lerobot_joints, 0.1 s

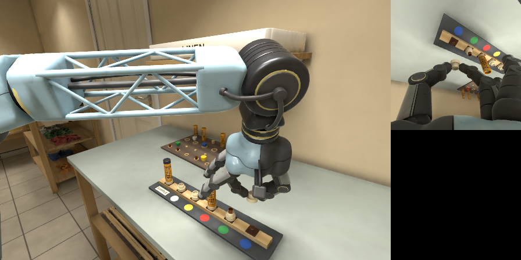R joints 26 11 -3 79 21 85 -162, 651 -219 130, 24 26 -94, -67 74 4, 15, tips 0 -22 176, 30 108 169, 0 16 178, -30 108 169. Torso joints 78. Camera 357 -481 416, 48 81 -33, 85 -52 -5
{"j1.pos": 26.3, "j2.pos": 11.3, "j3.pos": -3.4, "j4.pos": 79.1, "j5.pos": 20.9, "j6.pos": 85.3, "j7.pos": -162.4, "grip.pos": 10, "thumb_x.pos": 0.0, "thumb_y.pos": -21.5, "thumb_z.pos": 175.9, "index_x.pos": 30.3, "index_y.pos": 107.8, "index_z.pos": 169.3, "middle_x.pos": 0.0, "middle_y.pos": 16.4, "middle_z.pos": 178.4, "ring_x.pos": -30.3, "ring_y.pos": 108.3, "ring_z.pos": 169.4, "t1.pos": 77.8}

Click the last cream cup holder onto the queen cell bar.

{"j1.pos": 27.1, "j2.pos": 11.3, "j3.pos": -3.5, "j4.pos": 84.4, "j5.pos": 20.8, "j6.pos": 80.6, "j7.pos": -165.0, "grip.pos": 0, "thumb_x.pos": 0.0, "thumb_y.pos": -17.8, "thumb_z.pos": 174.8, "index_x.pos": 30.3, "index_y.pos": 106.6, "index_z.pos": 170.2, "middle_x.pos": 0.0, "middle_y.pos": 10.4, "middle_z.pos": 176.4, "ring_x.pos": -30.3, "ring_y.pos": 106.3, "ring_z.pos": 170.4, "t1.pos": 77.8}
